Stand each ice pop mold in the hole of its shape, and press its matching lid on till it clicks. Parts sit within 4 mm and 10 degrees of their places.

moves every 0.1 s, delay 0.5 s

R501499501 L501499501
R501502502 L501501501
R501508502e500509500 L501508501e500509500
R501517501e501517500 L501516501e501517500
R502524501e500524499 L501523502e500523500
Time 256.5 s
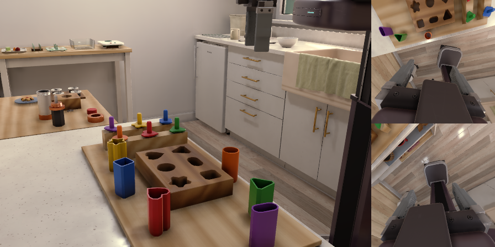C519 R556522529501600501498499600094e581403553 L538522440500600500498500600094e573408462

R501526501e498524498 L501525502e498524499
R501524501e499523499 L501524501e499523499
R501521501e500522500 L501522501e500522500
R501521501e500521500 L502520501e501522500
R501519502e501520501 L502518502e501520501
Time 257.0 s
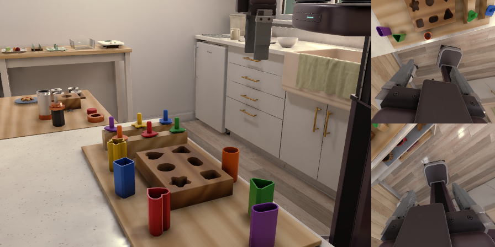C519 R556528529501600501498499600094e580410552 L538528440500600500498500600094e572415462

R502514502e504517504 L501513501e504517502
hold
L501500501
hold
hold
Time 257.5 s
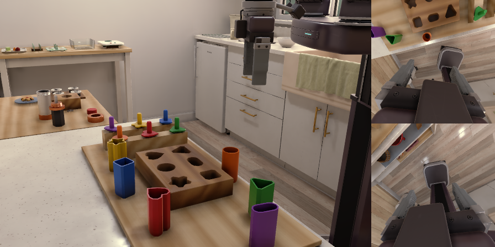C519 R556541529501600501498499600094e580421552 L538540440500600500498500600094e572427462

hold
B501500500
B510503500
B524508500
B539512500
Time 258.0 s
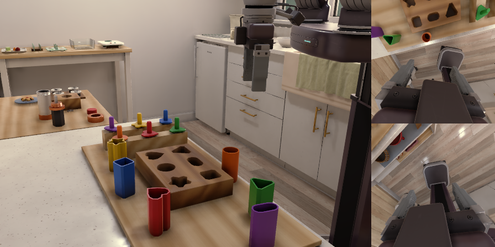C519 R556542529501600501498499600094e581424553 L538542440500600500498500600094e573429462

R493502498 B549515500
B552516500
B549515500
B539512500
B524508500
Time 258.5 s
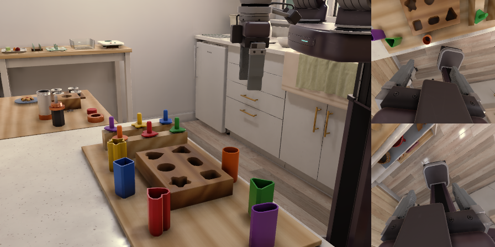C519 R550542527500600501498499600094e572424550 L531541438500600500498500600094e564429459

hold
hold
hold
hold
hold
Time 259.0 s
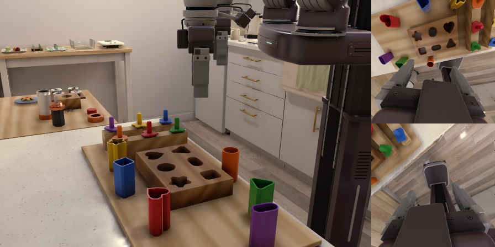C519 R524542519501600501498499600094e551423543 L506543430501600500498500600094e543429452

hold
hold
hold
hold
hold
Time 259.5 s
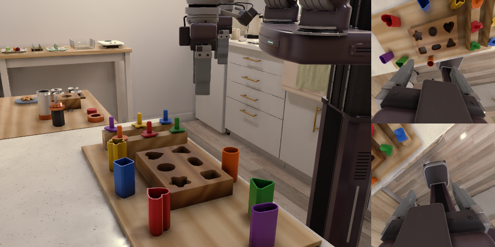C519 R526542519501600501498499600094e550424542 L508542430500600500498500600094e542429452

R500500509 L497502493500495500467
R500500520 L493506483500491500500
R500499533 L489509474500487500500
R500499542 L487511469500485501500
R501500547 L486512466499483501500
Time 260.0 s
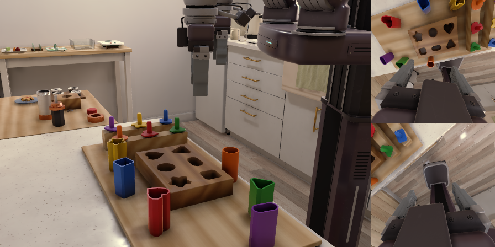C519 R526542519501600501498499600094e550424543 L508542430500600500498500600094e542429452

R501500546 L486512464499482500500
R501499537 L486512464499481500500
R501499527 L486512464499480501500
R501500515 L486513464499480501500
L486513464499480500500
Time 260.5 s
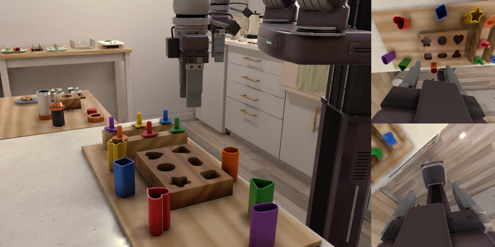C519 R526542536501600500498500600094e550421552 L502547416500600501475499597061e537437443

L486516465499481500500
L487520468499482501500
L489526473499483501500
L491529479499485501500
L495528487499489501500
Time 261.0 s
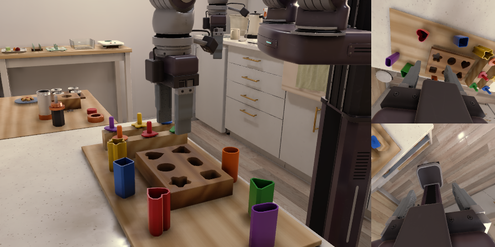C519 R526542547501600500498500600094e550420558 L494554397501600500443500582061e532451432

L498523494499492501500
L499513499
hold
hold
hold
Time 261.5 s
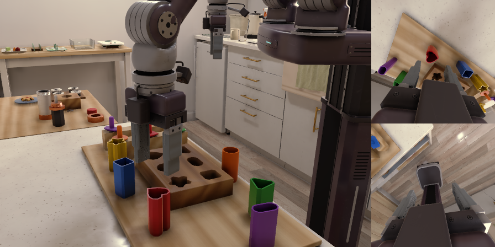C519 R525542547501600501498499600094e550420558 L488568384500600500423500563061e528470423

R501499501
hold
R501499502 L502498501
R502499502 L502497501
R502499502
hold
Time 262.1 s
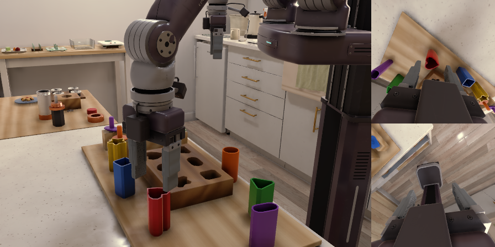C519 R525542547501600501498499600094e550420558 L488572383500600500420500560061e527473423

hold
L501505502
L502511502
L502517501
R501499501 L502518501
L501517501
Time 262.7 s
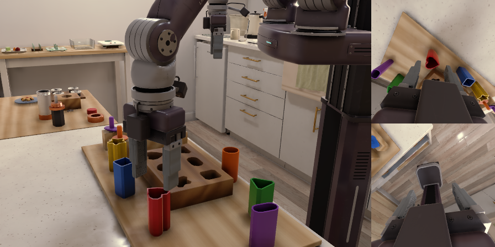C519 R526542547501600501498499600094e550420558 L488571383500600500420500560061e528472423

L501514501500501500474
L501508501
L501502501500500500500
hold
L501499502500501500500
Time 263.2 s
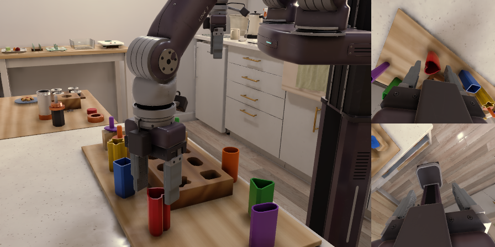C519 R526542547501600501498499600094e550420558 L488580383500600500420500560061e527479422

L501490502500505500493
L501480505500511500500
L500472513500521500500
L499471524500529500500
L498476532500534500500
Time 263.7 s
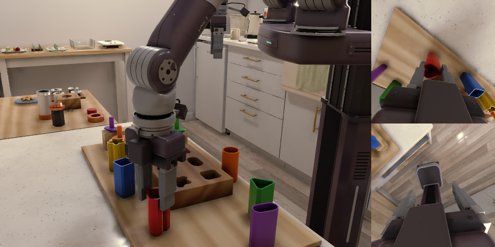C519 R526542547501600501498499600094e550420558 L489581384500600500422500562040e527481422

L498484537500536500500
L497491539500537500500
L497494540500538500500
L497495541501539500500
L498495542501539499500
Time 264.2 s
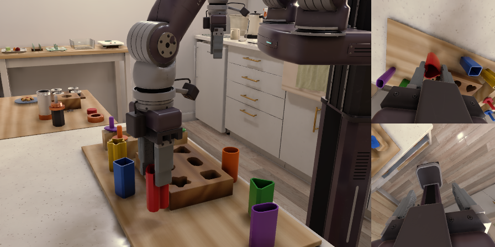C519 R526542547501600501498499600094e550420558 L488570392500600500451500587040e526467427

L498495541500538500500
L497496541500538500500
L497496541500538500500
L497496541500537500500
L498498540501535500500
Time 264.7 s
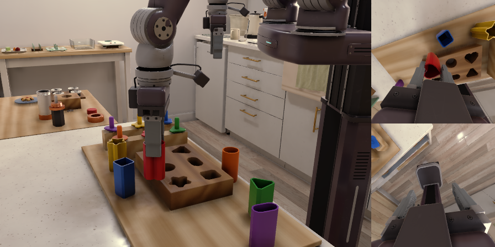C519 R526542547501600501498499600094e550420558 L486567412500600500518500598040e524458438

L498501538501532500500
L498506530501524500500
L500511520500515500500
L500509509500507500500
hold
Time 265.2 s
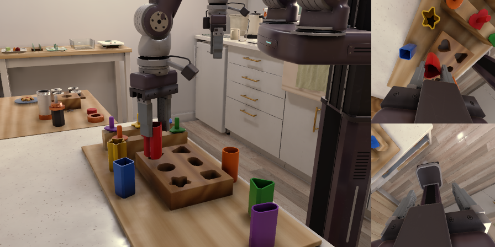C519 R526542547501600501498499600094e550420558 L484566433500600500576500565040e521452450

hold
hold
L500502501
L498506501
L498509501
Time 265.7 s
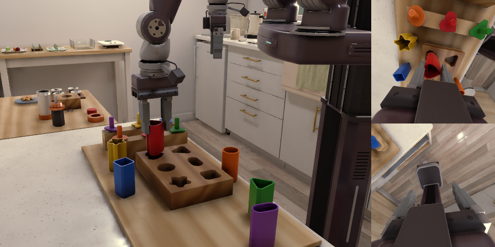C519 R526542547501600501498499600094e550420558 L483570442501600500590500544040e519454455

L500510500500500501500
L501512500
L501515501
L501514501
L501510501
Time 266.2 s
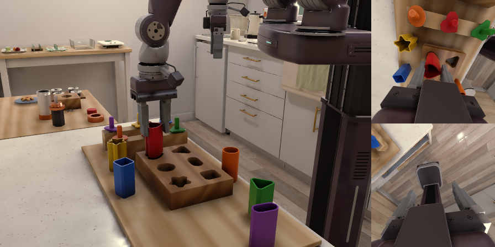C519 R526542547501600501498499600094e550420558 L482572442501600500590499544040e517457455

L501505501
hold
hold
hold
L501499500
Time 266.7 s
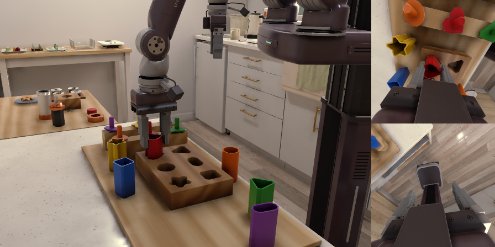C519 R526542547501600501498499600094e550420558 L482579442500600500590500544040e515462454

hold
hold
L501499501
L501499501500500500510
hold
hold
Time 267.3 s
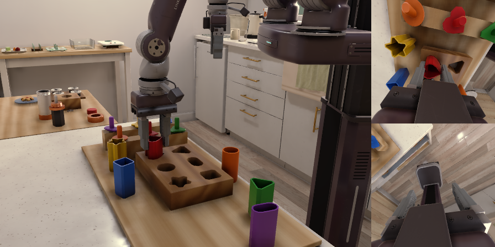C519 R526542547501600501498499600094e550420558 L482580442500600500590500544040e515462454

hold
hold
L501492501
L501483501
L498477501500497500500
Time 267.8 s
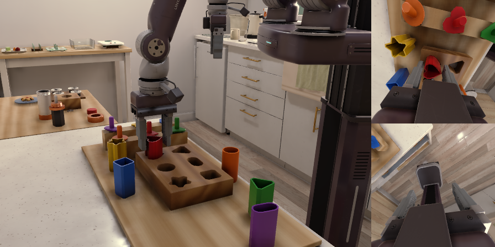C519 R526542547501600501498499600094e550420558 L482580442500600500590500544050e515462454

L494475501500492500500
L487479501500488500500
L479487501500484500512
L474494501500482500500
L474498501500481500500
L474501501500481500500
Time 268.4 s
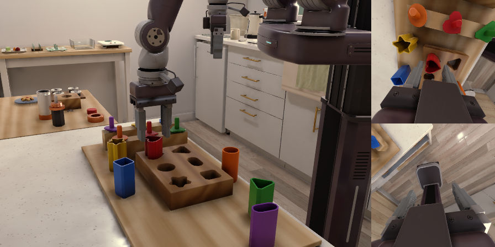C519 R526542547501600501498499600094e550420558 L481572442500600500587500549050e517456455

L475503502500481500500
L479507502500485500500
L485510501500489501500
L492508500500494501500
hold
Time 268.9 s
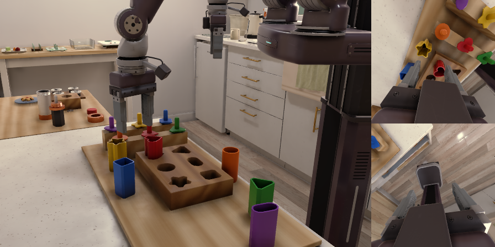C519 R526542547501600501498499600094e550420558 L468569442500600500568500574062e514461456

hold
L502499501
hold
hold
L499509500
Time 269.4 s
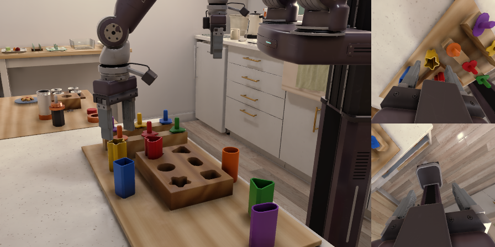C519 R526542547501600501498499600094e550420558 L461572442500600500554500584062e510468457

L498518499500499500500
L499523499
L500521500
L501513501
L501504501
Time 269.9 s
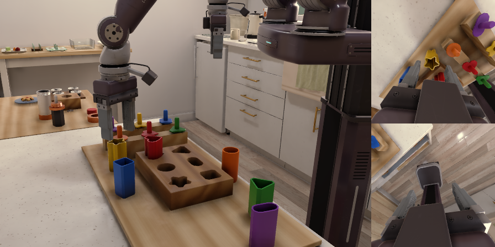C519 R526542547501600501498499600094e550420558 L461574442500600500554500584062e510469457

hold
L501499501500500501474
hold
hold
L501498500
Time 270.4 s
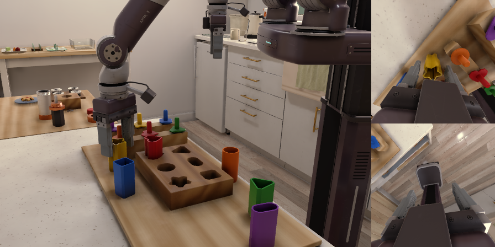C519 R526542547501600501498499600094e550420558 L460582442500600500553500585062e508477456

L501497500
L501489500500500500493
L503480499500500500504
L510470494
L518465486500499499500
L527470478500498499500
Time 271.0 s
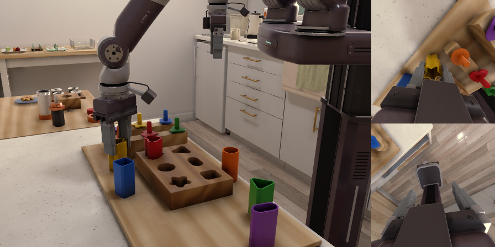C519 R526542547501600501498499600094e550420558 L460582442500600500553500585042e508476456

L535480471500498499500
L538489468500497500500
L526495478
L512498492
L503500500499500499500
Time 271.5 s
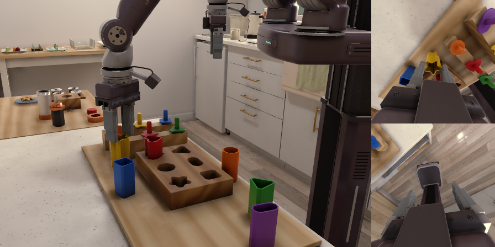C519 R526542547501600501498500600094e550420558 L465570438499600500552500585037e514463453

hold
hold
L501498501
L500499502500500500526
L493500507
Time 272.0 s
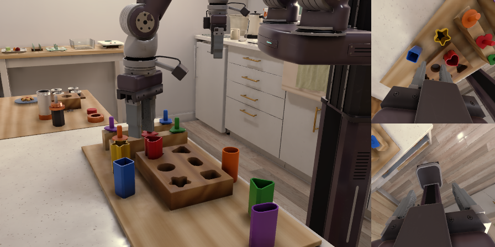C519 R526542547501600501498499600094e550420558 L477566427499600501550500587036e519457447

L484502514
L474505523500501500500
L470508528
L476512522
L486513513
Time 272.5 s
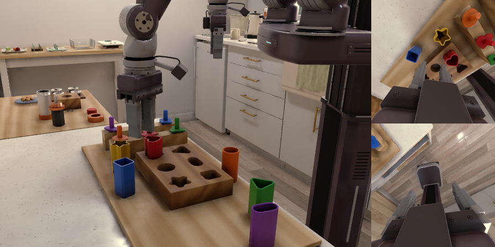C519 R526542547501600501498499600094e550420558 L477566428500600500550500587056e518458448

L495509506
hold
hold
hold
L500508501
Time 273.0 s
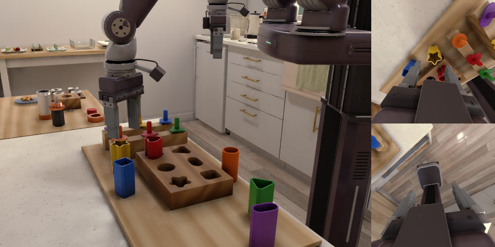C519 R525542547501600501498500600094e550420558 L464571438501600500551500586062e512467454

L500517501
L500522501
L500521500
L501513500
hold
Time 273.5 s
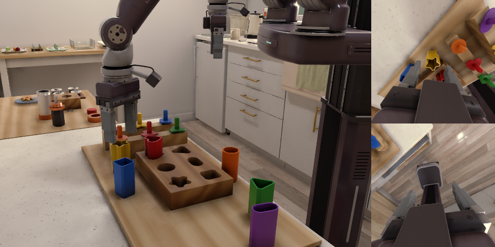C519 R526542547501600501498499600094e550420558 L463573439500600500551500586062e511469454

hold
L501498501500500500475
hold
hold
hold
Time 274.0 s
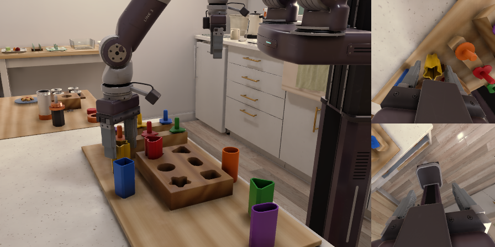C519 R526542547501600501498499600094e550420558 L463582439500600500551500586062e509476454

L501497501
L502488500499500500493
L503476499499500500504
L511463493
L521458484500499500500
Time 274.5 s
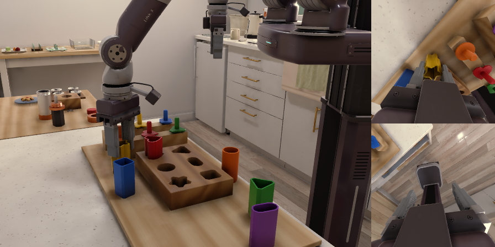C519 R526542547501600501498499600094e550420558 L463582439500600500551500586042e509476454

L532467475
L540480467501498499500
L545492464500498499500
L546497463500498499500
L546502463
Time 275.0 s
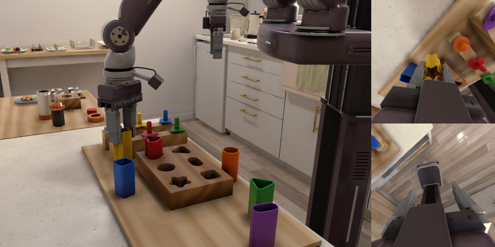C519 R526542547501600501498500600094e550420558 L467569436499600499550501586042e514463453

L544505465499499500500
L533511474499499500500
L521515485
L509511494
L503503499
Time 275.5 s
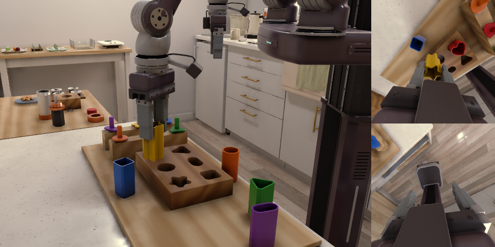C519 R526542547501600501498499600094e550420558 L489565417500600501548500588042e526453441

hold
hold
hold
L501499500
hold
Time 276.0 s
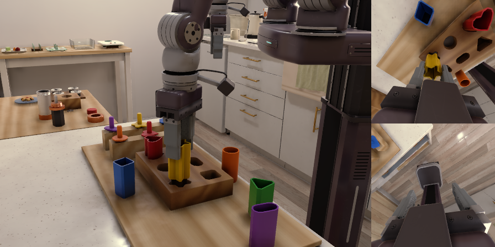C519 R526542547501600501498499600094e550420558 L498570410500600500547500588042e529455435

L501500500
hold
hold
L501498501
hold
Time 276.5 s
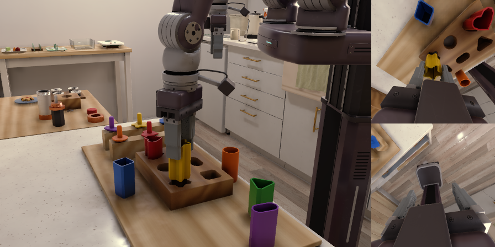C519 R526542547501600501498499600094e550420558 L498570409500600500547500588042e529455435

L501501501
L502505502
L502507502
L502508502
L501511501
L501515501
L501515501500499500500
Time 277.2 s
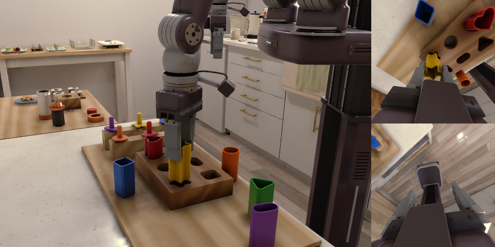C519 R526542547501600501498499600094e550420558 L498571409500600500547500588042e529456434

L501511501
L501507501
hold
hold
hold
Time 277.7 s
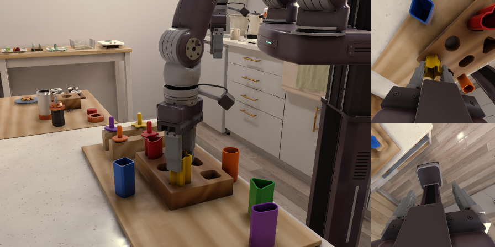C519 R526542547501600501498499600094e550420558 L498578410500600500547500588042e527462433

hold
hold
L501498501
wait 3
L501498501500500500510
hold
hold
L501499501
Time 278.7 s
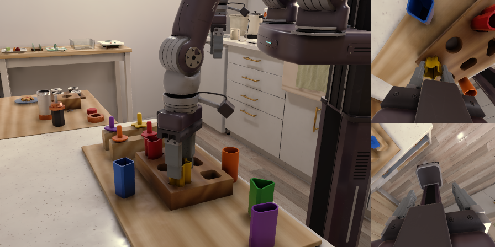C519 R526542547501600501498499600094e550420558 L498580410500600500546500589042e527463433

L501494501
L501485501
L507477498
L518472493
L530476487500498500500
L539485481500496500500
L545494479500495499506
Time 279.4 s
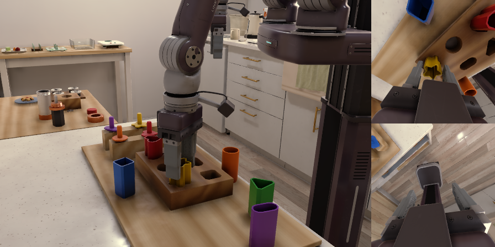C519 R526542547501600501498499600094e550420558 L498577410500600500546500589052e527461433

L547499478500495499500
L547502478500495499500
L546504479500495499500
L539506483
L528509488499498500500
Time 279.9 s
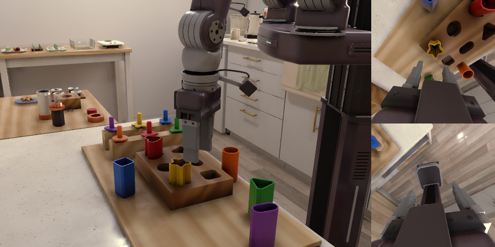C519 R526542547501600501498499600094e550420558 L512568403499600500543500590052e538451429

L516509494
L507504498
hold
L501499501
hold
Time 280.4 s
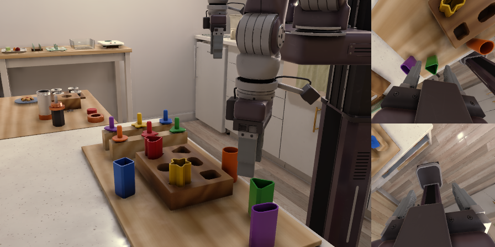C519 R526542547501600501498499600094e550420558 L533570393500600501536500593058e550452421

hold
L500509501
L500518502
L500522502
L500520501500500500475
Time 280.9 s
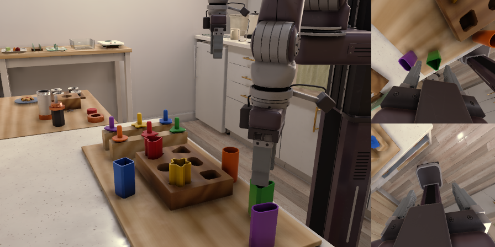C519 R526542547501600501498499600094e550420558 L536572392500600500536500593058e551453420

L500513501
L501504501
hold
L501498501
L500490502500497500493
